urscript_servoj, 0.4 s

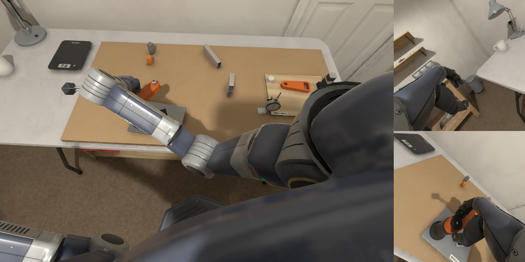R joints -33 38 -3 74 -30 -92 55, 554 5 165, 0 0 -100, 90 -44 0, 41, tips 11 19 124, 24 74 125, 4 76 125, -10 42 58, -22 40 52. L joints -3 11 46 111 5 -53 -13, 470 486 231, 42 29 -86, -71 -50 -51, 40, tips 15 -19 125, 24 -74 125, 6 -74 126, -10 -40 66, -21 -39 59. Torso joints 620. Base. Head -27 63. Camera 89 -28 708, 40 -21 -89, -46 -89 0
servoj([-0.5695, 0.6681, -0.0549, 1.2937, -0.5258, -1.6070, 0.9599]) # right
rq_move(146) # right
set_thumb([0.011, 0.019, 0.124]) # right
set_index([0.024, 0.074, 0.125]) # right
set_middle([0.004, 0.076, 0.125]) # right
set_ring([-0.010, 0.042, 0.058]) # right
set_little([-0.022, 0.040, 0.052]) # right
servoj([-0.0445, 0.1940, 0.7972, 1.9455, 0.0851, -0.9190, -0.2286]) # left
rq_move(148) # left
set_thumb([0.015, -0.019, 0.125]) # left
set_index([0.024, -0.074, 0.125]) # left
set_middle([0.006, -0.074, 0.126]) # left
set_ring([-0.010, -0.040, 0.066]) # left
set_little([-0.021, -0.039, 0.059]) # left
set_torso([0.620])
set_base([0.000, 0.000, 0.0000])
set_head([-0.4748, 1.0993])

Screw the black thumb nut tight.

servoj([-0.5691, 0.6693, -0.0548, 1.2923, -0.5245, -1.6055, 0.9587]) # right
rq_move(141) # right
set_thumb([0.014, 0.018, 0.124]) # right
set_index([0.024, 0.076, 0.125]) # right
set_middle([0.006, 0.076, 0.125]) # right
set_ring([-0.010, 0.040, 0.064]) # right
set_little([-0.021, 0.040, 0.058]) # right
rq_move(147) # left
set_thumb([0.015, -0.020, 0.125]) # left
set_little([-0.022, -0.039, 0.059]) # left
set_base([0.000, 0.000, 0.0004])
